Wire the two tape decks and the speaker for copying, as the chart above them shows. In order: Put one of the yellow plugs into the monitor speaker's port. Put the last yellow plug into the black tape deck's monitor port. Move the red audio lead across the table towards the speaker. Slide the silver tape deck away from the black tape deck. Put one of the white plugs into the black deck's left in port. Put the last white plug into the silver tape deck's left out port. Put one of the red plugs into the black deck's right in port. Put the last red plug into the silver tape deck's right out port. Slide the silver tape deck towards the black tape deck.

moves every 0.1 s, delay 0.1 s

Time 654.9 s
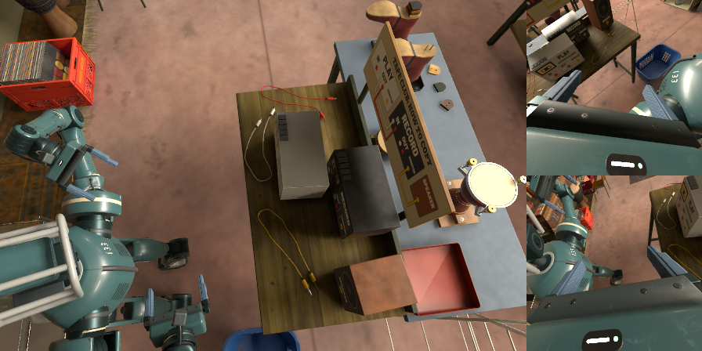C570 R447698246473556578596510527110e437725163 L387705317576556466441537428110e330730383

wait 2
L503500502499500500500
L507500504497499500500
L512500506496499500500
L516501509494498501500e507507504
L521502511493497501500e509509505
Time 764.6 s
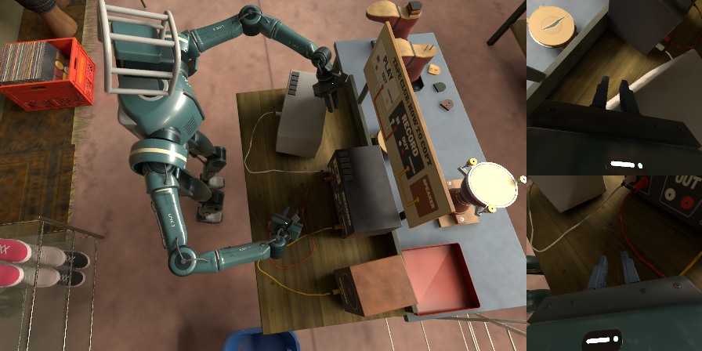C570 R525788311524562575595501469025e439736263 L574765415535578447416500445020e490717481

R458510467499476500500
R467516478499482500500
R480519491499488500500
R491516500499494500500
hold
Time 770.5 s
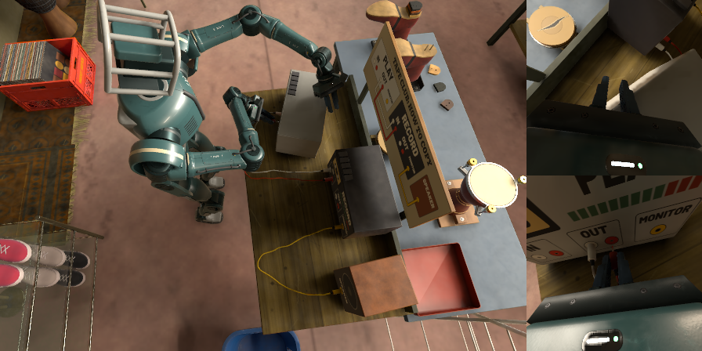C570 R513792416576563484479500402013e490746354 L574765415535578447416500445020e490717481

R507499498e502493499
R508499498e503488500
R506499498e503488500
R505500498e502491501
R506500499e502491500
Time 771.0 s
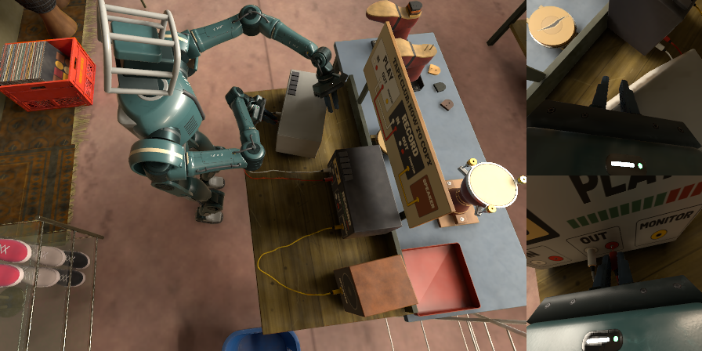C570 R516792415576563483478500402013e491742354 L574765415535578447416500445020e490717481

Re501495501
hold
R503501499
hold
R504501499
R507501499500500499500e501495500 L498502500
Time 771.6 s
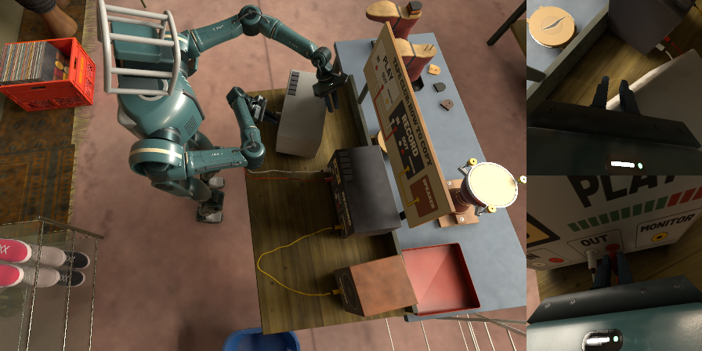C570 R516792415576563483478500402013e492741354 L574765415535578447416500445020e490717481

R510501498e502490500 L496504501
R512501498499500498500e502490499 L494505501
R515501497e502490498 L492506502
R515501497500501497500e501492501 L490508502
R518501496500501497500e502490498 L489509502
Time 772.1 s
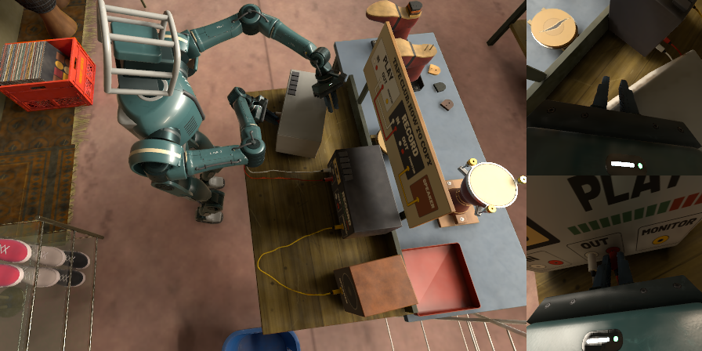C570 R518792415576562483479500402013e492736355 L574765415537576447417501444018e489716482

R519500496e502490497
R519500496500501499500e502491496
R519500496e502493495 L490511502
hold
hold
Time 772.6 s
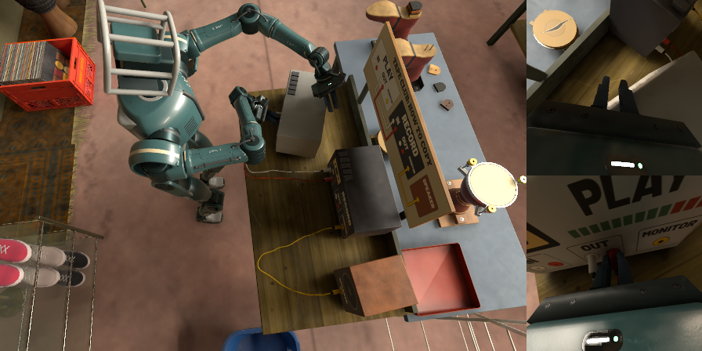C570 R518791415575564483478500402013e492733355 L574765415538576447417502444018e489717483

hold
R508501498 L495507501
R500501500500500498500 L500504500
R498501501 L500503500
hold
hold
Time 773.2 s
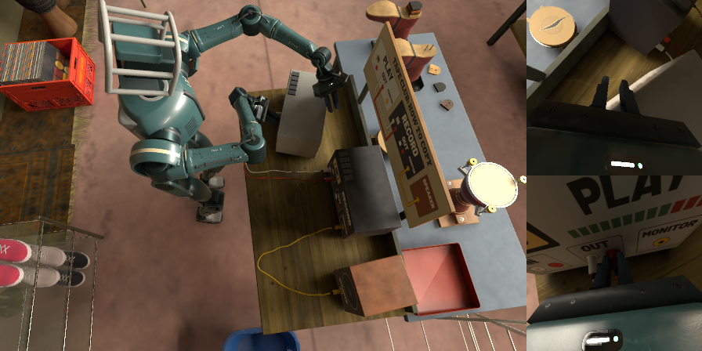C570 R519792415576562483478500402013e492733356 L574765415535577447416500445020e490717481

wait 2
R503500500 L497503501
R509500499 L494505501
R514500498 L492506502
R517499497500501499500 L489508502
R519499496500501499500
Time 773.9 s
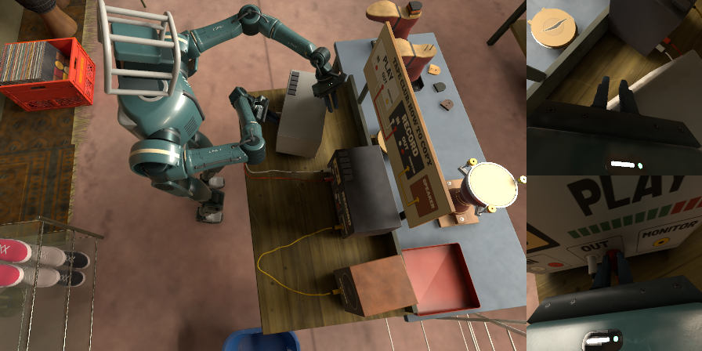C570 R519791415575564483479499402013e492733355 L574765415537576447417501444018e489717482

R520499496501501499500
L490510502
R519499496500501498500
hold
hold
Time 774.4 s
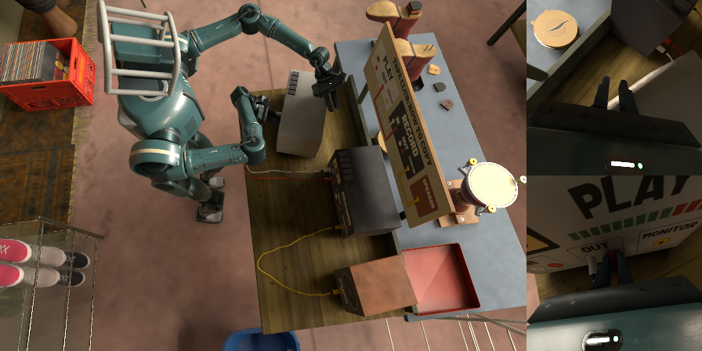C570 R519791415573566483479499402013e493732354 L574765416538576447418502444018e489717483

R509500498501501499500 L494506500
R501501500501501501500 L499504499
R499501501 L499502498
hold
hold
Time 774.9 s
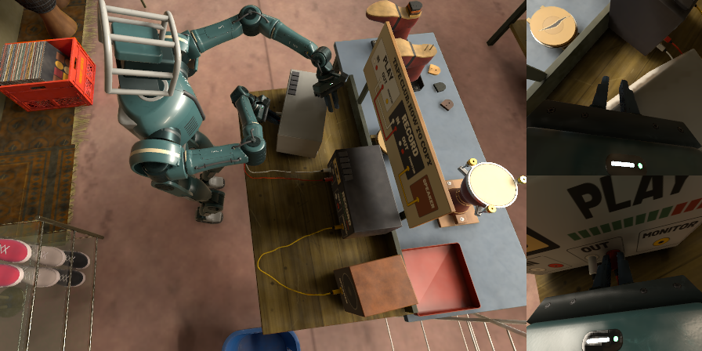C570 R519791415573566483478500402013e493733354 L575765416535578447416500445020e490717481

L499501499
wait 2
R499501500500500501512
hold
R500501500
R500499500
R497496501
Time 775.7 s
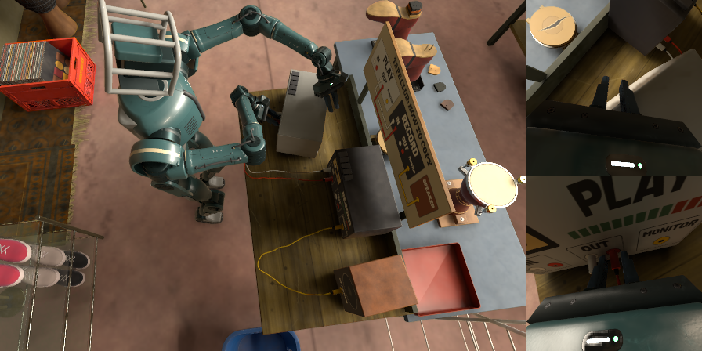C570 R519792415573566483478499402025e493733354 L575765416535578447416500445020e490717481

R493491501
R489488502
R487486502
R488488502e500489503
R491491502e500487503
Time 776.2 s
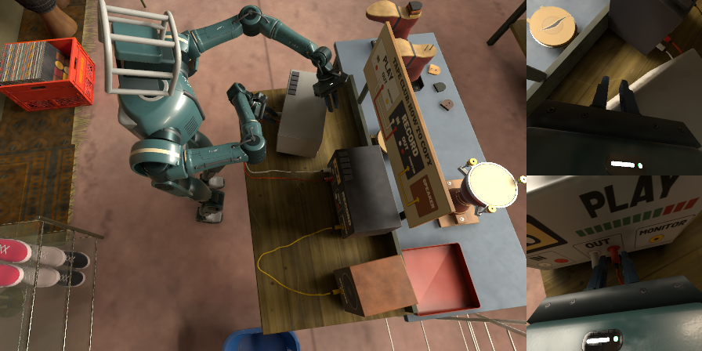C570 R514786416573567483478500402025e493730355 L575765416535578447416500445020e490717481

R496495501
hold
hold
hold
R503504499
R507509498500500499500
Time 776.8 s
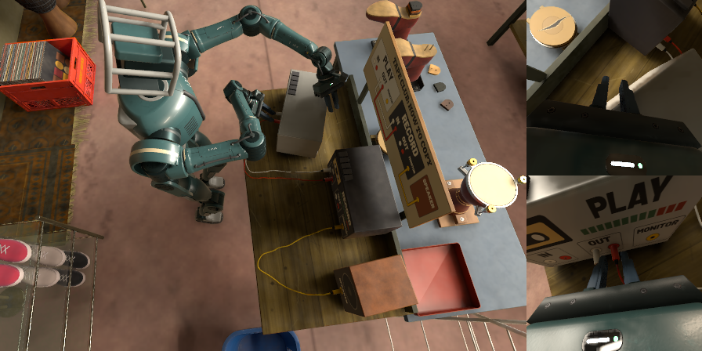C570 R513785416573566483478500402025e492728356 L575765416535578447416500445020e490717481

R510512498500500498500
R511513498500500498500
R509512498500499498500
R508510498
R505506498
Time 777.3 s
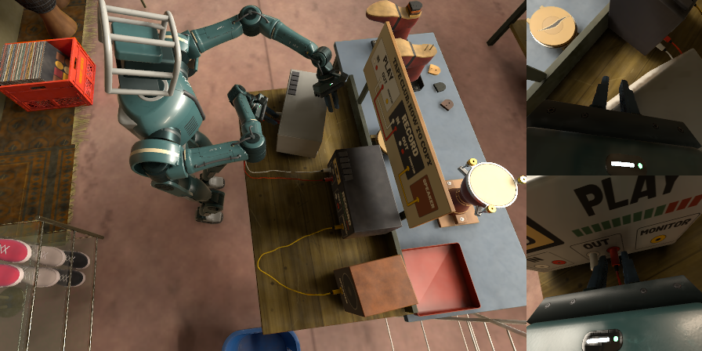C570 R518791415575564483478500402025e493731355 L575765416535578447416500445020e490717481

hold
hold
R500500500500500500475
hold
hold
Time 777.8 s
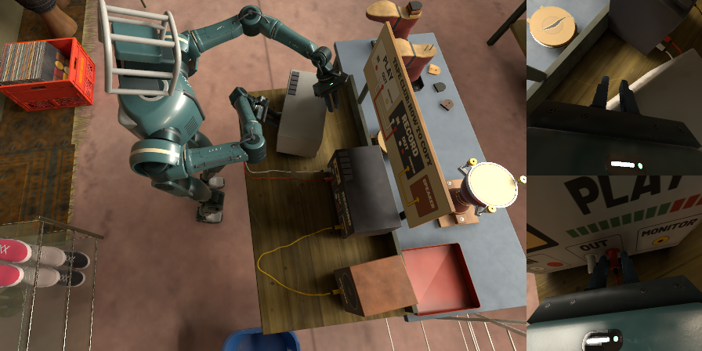C570 R519792415575564484479500402016e493731355 L575765416535578447416500445020e490717481

hold
hold
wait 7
R503500499500500499500 L496503499
R507500498 L494504500
R510500498499500498500 L491506500
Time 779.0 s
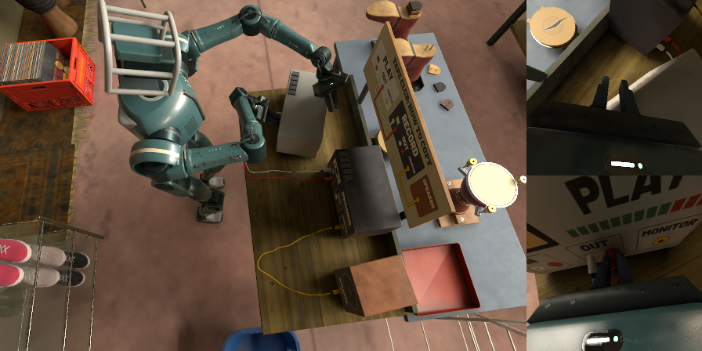C570 R519792415575564484479500402013e493731355 L575765416536577447417501445019e490717482

R514500497 L488508501
R517500496499501496500 L485510502
R520500495500501495500 L484513502
R522499495500501496500
R523499495500501498500 L486516501
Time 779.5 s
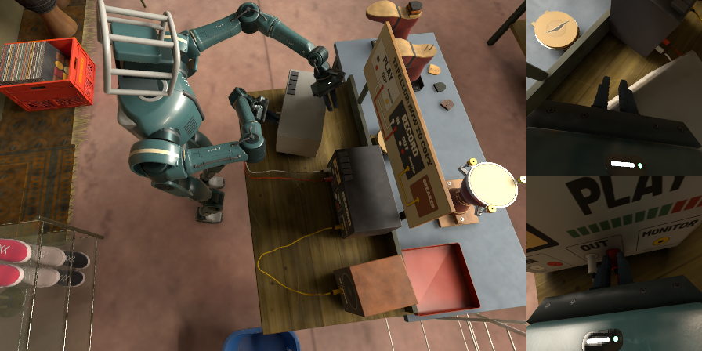C570 R518792415576563484479500402013e492731356 L574764416539575447418502443017e489716484

hold
hold
R511500497501501498500 L493511500
R501500499501501499500 L500507499
R499500500 L500505498
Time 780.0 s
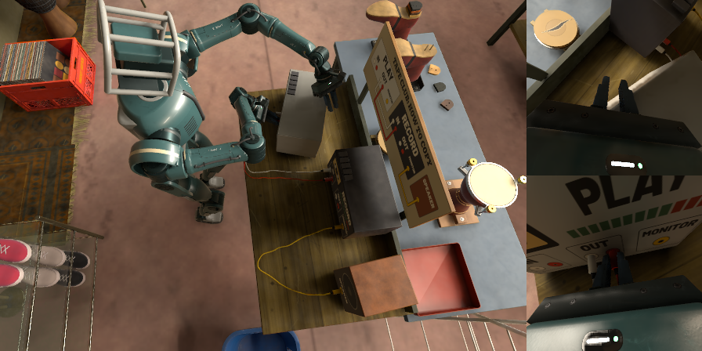C570 R519792415575564484479500402013e493731355 L574765416536577447417500444020e490717482

R498500500500500500500
L499502498
hold
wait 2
R499500500500500500512 L500494498
L501485498
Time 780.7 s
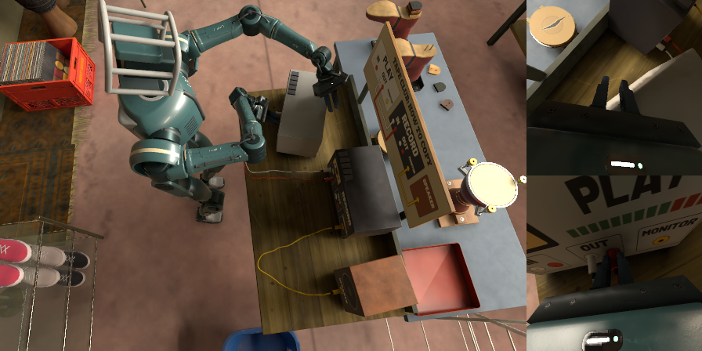C570 R519792415575564484479500402013e493732355 L574765416534578447416500445020e490717481

L502475498
R499499500 L502472501
R496494501 L501470505501502499500e498484499
R492487502 L499471511501505497540e496486505
R488480503500498501500 L493483526501509495540
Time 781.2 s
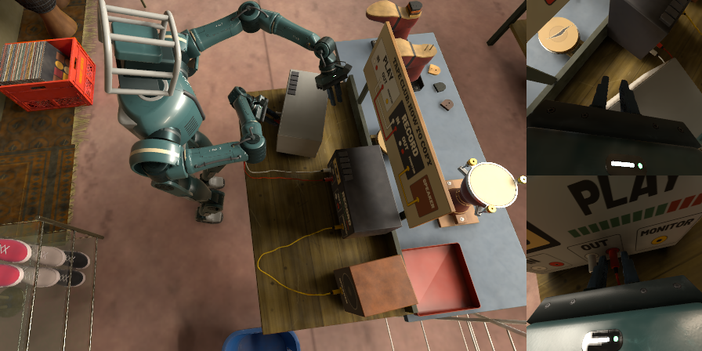C570 R517789415575564484479500402025e492730356 L575751417534577447415502448021e489710481

R487475502501494502500 L487499542502512494540
R487467499501487504500 L485506550502514493540
R486460495502481505500 L485504550501515492540
R488455489502477505500 L485499550501516491540
R491454483502476505500 L485497550501516490533
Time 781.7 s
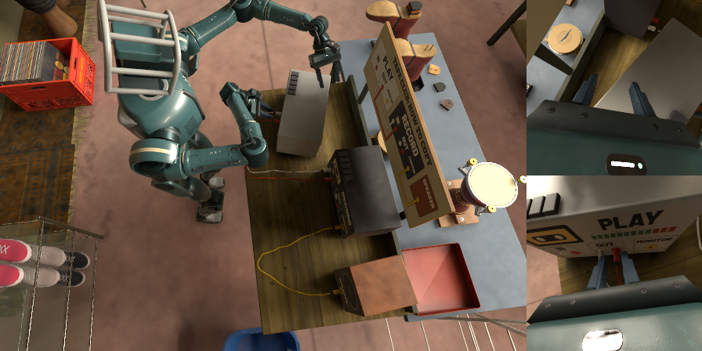C570 R509769413572569508509503400025e494718342 L567750444531574440405518473071e480715498

R495455478501477505500 L485500550500517490500
R497457475500479505500 L485508548499517490500
R500459471500481504500e483481436 L485521541499516490500
R503461467500482502500e477485435 L486534531498516490500e488518513
R506464463500483501500e472493436 L488544519498515491500
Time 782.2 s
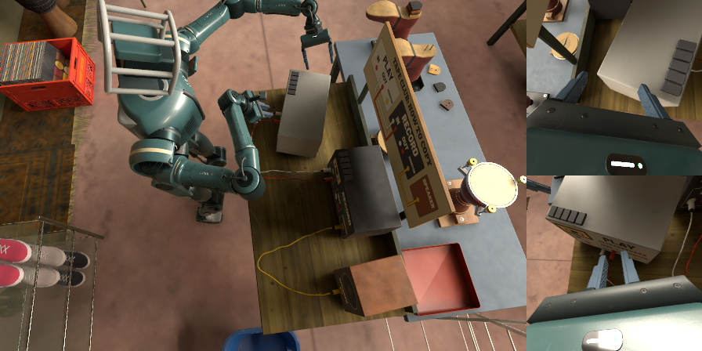C570 R508749400560574531540505409025e488707309 L559758464526568432406533498090e471724509

R509469460500485500500e469501440 L491549510498514492500
R512475457501487499500e465507444 L492551502497513493500
R514479455501488498500e462510448 L494549497497511493500
R516483453501490498500e461513454 L495541494498508495500
R518486452501492497500e461514460 L497529493499505497500
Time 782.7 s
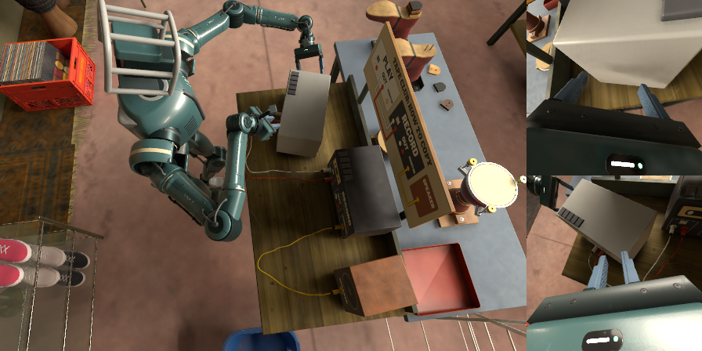C570 R514736377552572545561506421025e469711281 L555783466519562424412545515090e471736508

R518490451502494495500 L498516492499503498500
R518492450502495494500 L498508492
R517493450502497494500 L498502495
R516492450503498493500 L499500498
R511491451503500493500 L500500500
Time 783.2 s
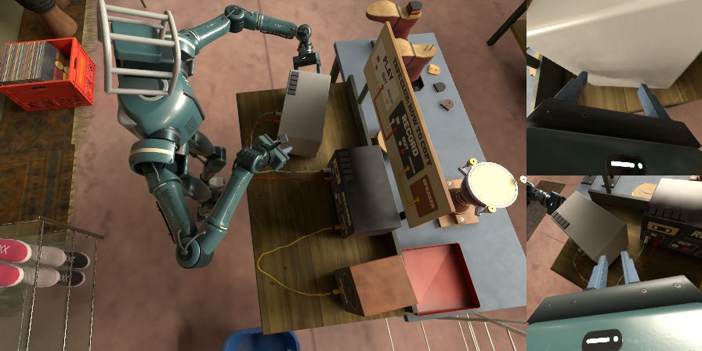C570 R522731352555565553567503426025e449719266 L555787463518561423413547517090e471738507

R507490455503501493500
R502490466502501494500
R499492478502501496500
R498495490501501498500
hold
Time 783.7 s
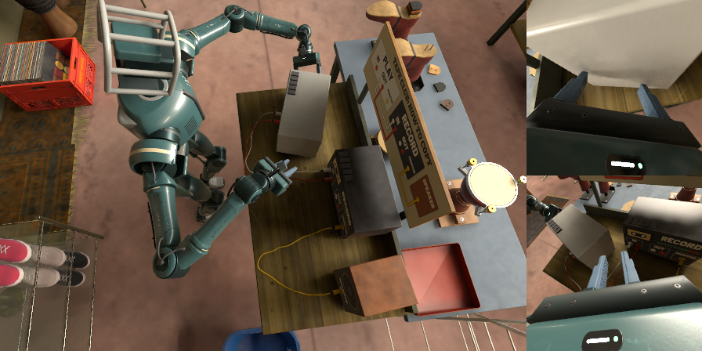C570 R523727336561557554566500425025e436721262 L555787462518561423413547517090e471738507

hold
hold
R500500500 L499500497
L499501493
L498501491
L497501487
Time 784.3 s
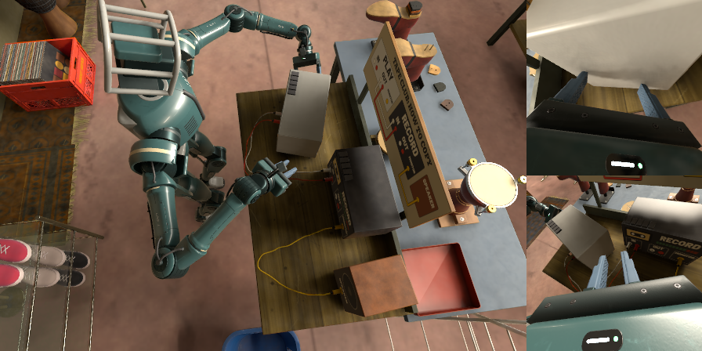C570 R523727336561558554566500425025e436721262 L555787462519561423413547517090e471738508

L496500481
L495500475
L494499469
L493499466
L493499466
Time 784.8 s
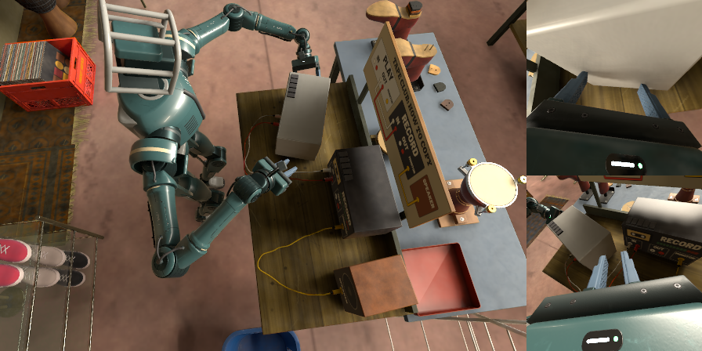C570 R523727337561558554566500425025e436721262 L553788456519562424413547517090e470738508

L492500466
L492499466
L492499465
L493500465
L493501465
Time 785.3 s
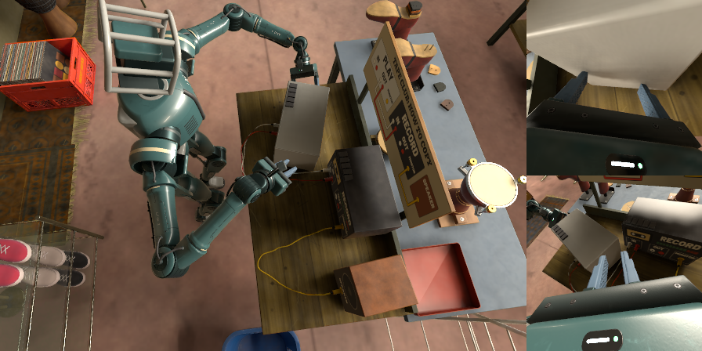C570 R523727336561558554566500425025e436721262 L551787445520562424414548516090e470738508

L493501467
L493500470
L493500474
L494500479
L495499484
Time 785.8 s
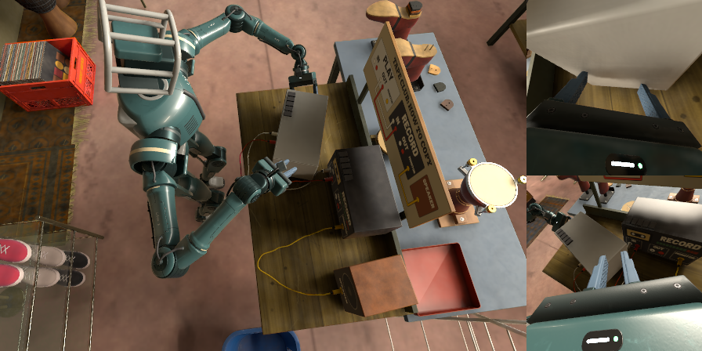C570 R523727336561558554566500425025e436721262 L549788435519562424413547517090e472738507

L496499487
hold
hold
hold
hold
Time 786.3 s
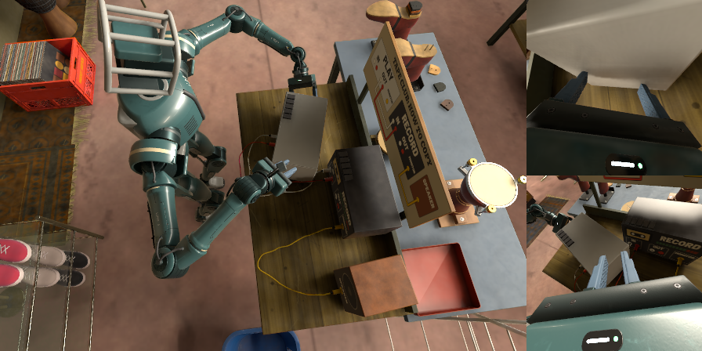C570 R523727336561558554566500425025e436721262 L549788433519562424413547517090e472738506

L497500490
L497500485
L495499480
L494499475499502500500e507496494
L493499471e509497492
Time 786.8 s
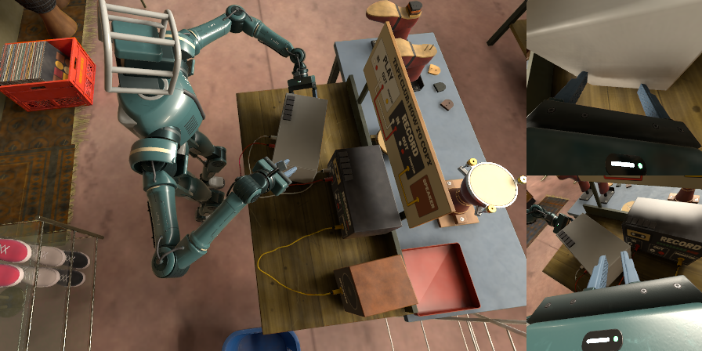C570 R523727337561558554566500425025e436721262 L548788431519562424413547517090e473737506

L493500469
L492500470
L493499473
L493500476
L494500479
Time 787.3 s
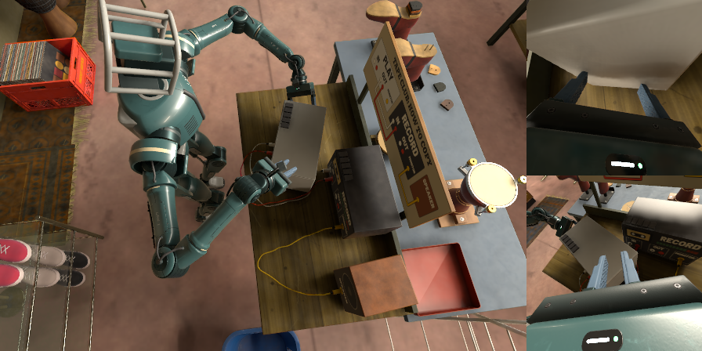C570 R523727336561558554566500425025e436722262 L547787422519562424414548518090e475737504

L495500482
hold
hold
hold
hold
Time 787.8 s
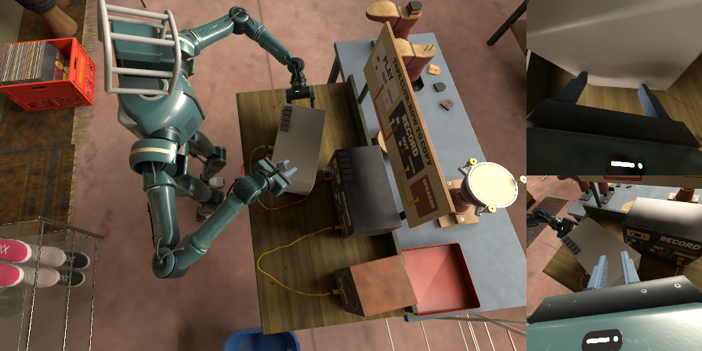C570 R523727336561558554566500425025e436722262 L546787419518562424414547518090e476737503

hold
hold
hold
L500499502
L502497510499500501500
L505495521500497502500
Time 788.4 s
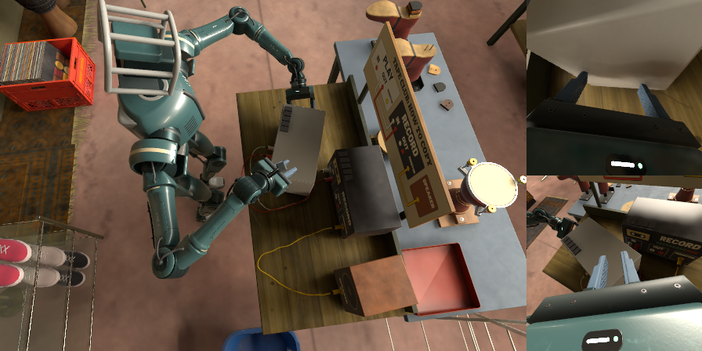C570 R523727336561557554566500425025e436722262 L546787420518562423413547518090e476737503

L504491528500494504470
L499479529499488506500
L491466525498483509500
L484458517497481510500
L481455511497480510500
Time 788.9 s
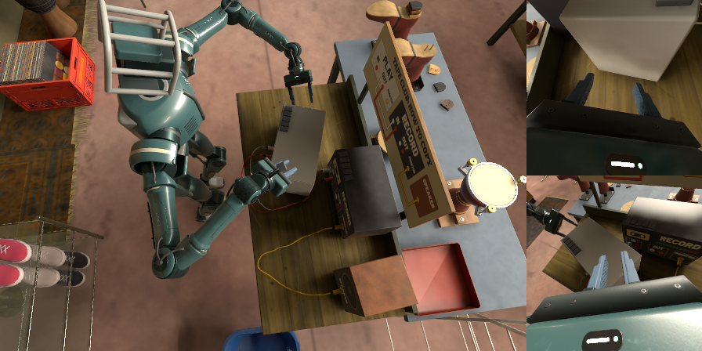C570 R523727336561557554566500425025e436722262 L544774433527562427407536496061e466729513

L481454510496480510500e473471518
Re498497500 L482453514495479510500
L483454518494479510500
L483455520493479509500
L483457521492479508500
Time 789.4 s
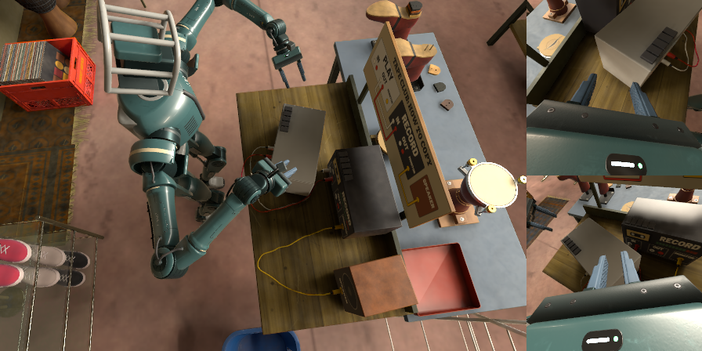C570 R523727336561557554566500425025e435721262 L534750441543562434411518459060e450717522

L483456519492479507500
L483458517492479507500
L483461515492481505500
L487471512494485504500
L492480508496490502500
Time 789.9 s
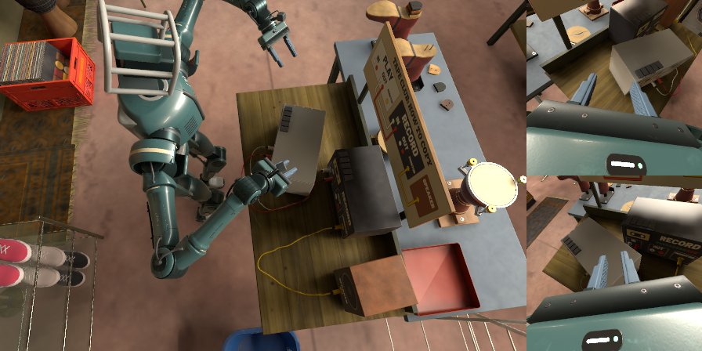C570 R523727336561557554566500425025e435721262 L525729450559558443429503429060e437716526

L497491503498495501500
L499497500
hold
L500500500
hold
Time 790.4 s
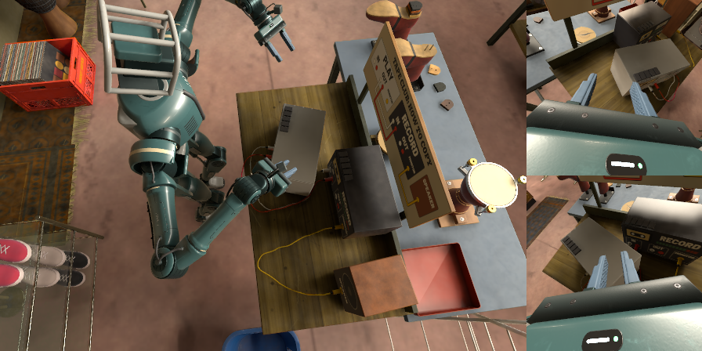C570 R523727336561557554566500425025e435721262 L525727450561558445432501426060e436716527

hold
hold
hold
hold
hold
